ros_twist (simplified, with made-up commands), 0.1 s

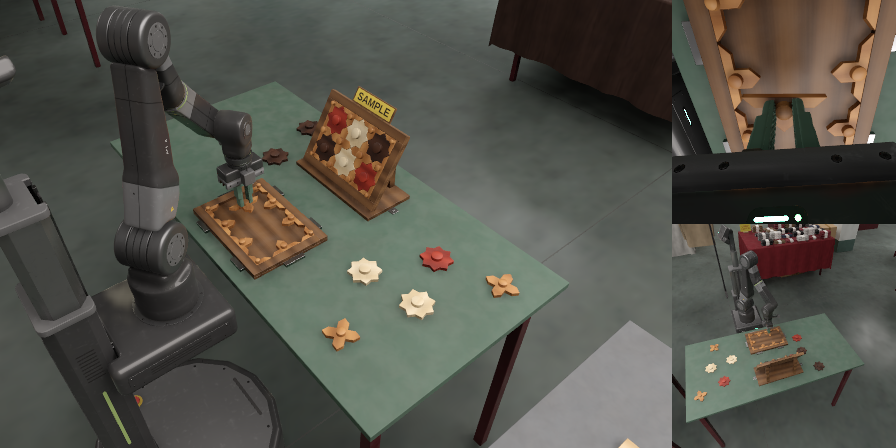R 355 122 85, 0 -1 -100, 100 2 0, 16. Base. Camera -176 -945 1061, 46 58 -67, 79 -62 0

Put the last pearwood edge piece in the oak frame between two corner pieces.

twist: {linear: {x: 0.043, y: 0.216, z: -0.033}, angular: {x: 0.04, y: -0.02, z: 0.16}}
gripper: {position: 0.000}
cmd_vel: {linear: {x: 0.000, y: 0.000}, angular: {z: 0.00}}
